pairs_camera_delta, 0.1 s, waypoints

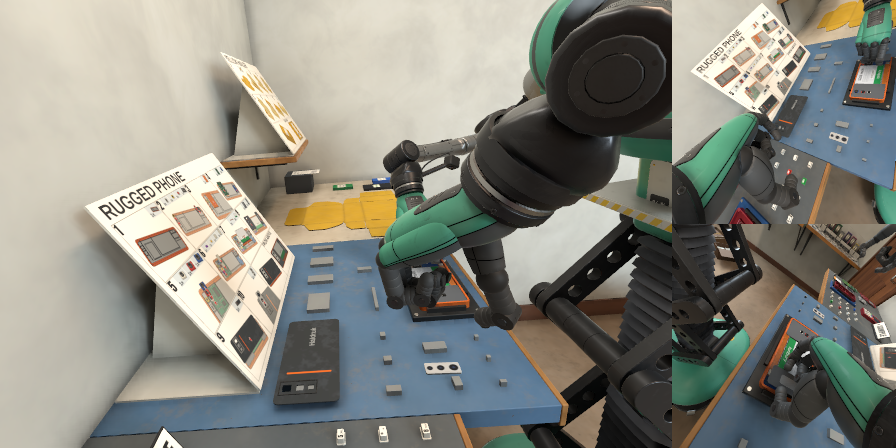R 192 72 732, 19 92 35, 1 35 -94, 14, tips 17 26 107, 18 66 108, 6 44 68, -10 41 60, -21 40 54. L 97 78 322, 19 89 42, 75 15 -64, 36, tips 15 -12 112, 15 -82 113, 6 -43 74, -10 -40 66, -22 -40 59. Base. Camera 349, -8 -94 -32

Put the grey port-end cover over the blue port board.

R: position x=+1 y=+3 z=-1 rotation rx=-0.1 ry=-0.8 rz=-0.1 grip=-3 thumb thumb_x=+1 thumb_y=+1 thumb_z=-1 index index_x=+0 index_y=-3 index_z=-2 middle middle_x=+0 middle_y=+0 middle_z=+0 ring ring_x=+0 ring_y=+0 ring_z=+0 little little_x=+0 little_y=+0 little_z=+0 | L: position x=+0 y=+0 z=+0 grip=+1 thumb thumb_x=-1 thumb_y=+0 thumb_z=+0 index index_x=+0 index_y=+0 index_z=+0 middle middle_x=+0 middle_y=+0 middle_z=+0 ring ring_x=+0 ring_y=+0 ring_z=+0 little little_x=+0 little_y=+0 little_z=+0 | base forward=+0 left=+0 turn_left=+0.0
